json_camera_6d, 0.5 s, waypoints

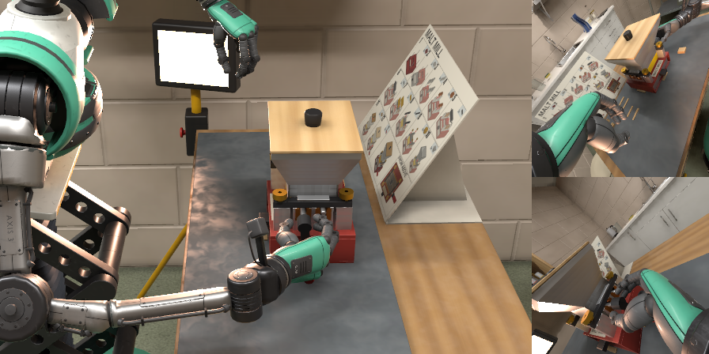R 64 80 1391, -5 -42 91, 100 -1 5, 33, tips 15 23 124, 23 70 125, 6 71 125, -10 40 66, -21 39 59. L -65 -221 1674, -1 88 48, -84 -27 47, 20, tips 15 -29 124, 23 -65 125, 6 -64 125, -10 -41 66, -21 -39 59. Base. Camera 858, 0 -87 -49
{"right": {"position": [0.064, 0.080, 1.391], "rotation": [0.011, -0.907, -0.421, 0.999, -0.009, 0.047], "gripper": 0.033, "thumb": [0.015, 0.023, 0.124], "index": [0.023, 0.070, 0.125], "middle": [0.006, 0.071, 0.125], "ring": [-0.010, 0.040, 0.066], "little": [-0.021, 0.039, 0.059]}, "left": {"position": [-0.065, -0.221, 1.674], "rotation": [-0.544, 0.397, -0.739, -0.839, -0.268, 0.473], "gripper": 0.020, "thumb": [0.015, -0.029, 0.124], "index": [0.023, -0.065, 0.125], "middle": [0.006, -0.064, 0.125], "ring": [-0.010, -0.041, 0.066], "little": [-0.021, -0.039, 0.059]}, "base": [0.000, 0.000, 0.000]}

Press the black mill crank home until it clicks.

{"right": {"position": [0.065, 0.084, 1.391], "rotation": [0.011, -0.908, -0.420, 0.999, -0.010, 0.047], "gripper": 0.027, "thumb": [0.015, 0.027, 0.124], "index": [0.023, 0.066, 0.125], "middle": [0.006, 0.066, 0.125], "ring": [-0.010, 0.040, 0.065], "little": [-0.021, 0.039, 0.059]}, "left": {"position": [-0.065, -0.221, 1.674], "rotation": [-0.544, 0.397, -0.739, -0.839, -0.269, 0.473], "gripper": 0.020, "thumb": [0.015, -0.029, 0.124], "index": [0.023, -0.065, 0.125], "middle": [0.006, -0.064, 0.125], "ring": [-0.010, -0.041, 0.065], "little": [-0.021, -0.039, 0.059]}, "base": [0.000, 0.000, 0.000]}
